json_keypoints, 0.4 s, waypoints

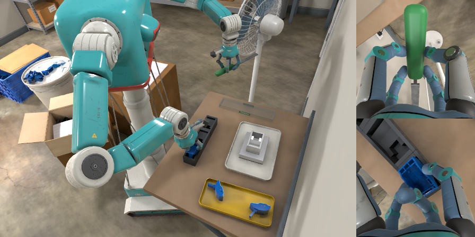R 258 -309 65, 23 22 -95, -41 -86 -30, 72, tips 0 -102 102, 22 0 126, 0 -17 79, -23 0 126. L 449 94 124, 1 0 -100, -96 26 -1, 33, tips 0 23 122, 24 0 122, 0 -24 122, -23 0 122. Base. Camera 277 -872 813, -7 69 -72, 99 0 -10
{"right": {"points": [230.7, -335.5, 178.8, 276.4, -269.7, 78.4, 238.9, -348.6, 51.3], "thumb": [0.0, -102.2, 102.3], "index": [22.3, 0.0, 125.7], "middle": [0.0, -17.2, 79.0], "ring": [-22.7, 0.0, 125.6]}, "left": {"points": [448.8, 94.0, 243.6, 423.8, 100.8, 123.5, 475.0, 86.7, 123.8], "thumb": [0.0, 22.6, 122.3], "index": [23.8, 0.0, 122.1], "middle": [0.0, -24.0, 122.1], "ring": [-23.1, 0.0, 122.1]}, "base": [0.0, 0.0, 0.000]}

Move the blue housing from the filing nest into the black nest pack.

{"right": {"points": [237.7, -357.4, 168.2, 279.2, -278.6, 75.7, 240.8, -353.3, 39.9], "thumb": [0.0, -101.1, 102.6], "index": [10.8, 0.0, 121.8], "middle": [0.0, -17.3, 79.6], "ring": [-11.5, 0.0, 121.8]}, "left": {"points": [449.4, 93.7, 243.2, 431.6, 98.5, 123.1, 468.4, 88.4, 123.3], "thumb": [1.0, -1.6, 108.2], "index": [-14.2, -3.0, 94.1], "middle": [4.0, 13.0, 97.0], "ring": [11.9, -2.0, 97.1]}, "base": [-0.8, 0.0, -0.001]}
